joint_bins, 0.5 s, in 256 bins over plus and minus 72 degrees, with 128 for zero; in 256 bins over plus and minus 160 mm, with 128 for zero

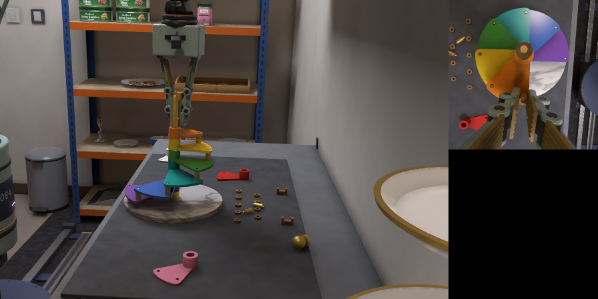R joints 11 23 109 0 48 -95, 690 -134 1004, 0 0 -100, -99 11 0, 12. Torso joints 19. Base. Camera 853 -1413 1293, -3 96 -28, 100 4 3

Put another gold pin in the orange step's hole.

128 128 128 128 127 128 0 128 128 128 128
